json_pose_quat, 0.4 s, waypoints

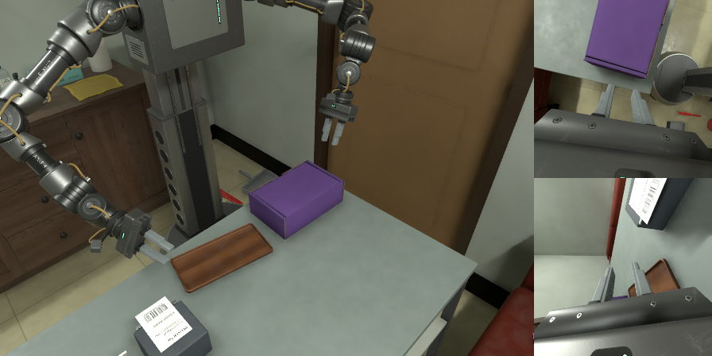R 539 -449 905, 89 33 -31, -15 -43 -89, 31. L 534 163 943, 4 -37 -93, -100 -2 -4, 30. Base. Camera 1193 -676 1609, -60 52 -61, 68 73 -5
{"right": {"position": [0.539, -0.449, 0.905], "rotation": [0.413, -0.736, 0.335, -0.418], "gripper": 0.031}, "left": {"position": [0.534, 0.163, 0.943], "rotation": [0.120, 0.698, -0.690, 0.150], "gripper": 0.030}, "base": [0.000, 0.000, 0.000]}

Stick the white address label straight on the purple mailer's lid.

{"right": {"position": [0.549, -0.532, 0.903], "rotation": [0.418, -0.593, 0.546, -0.418]}}
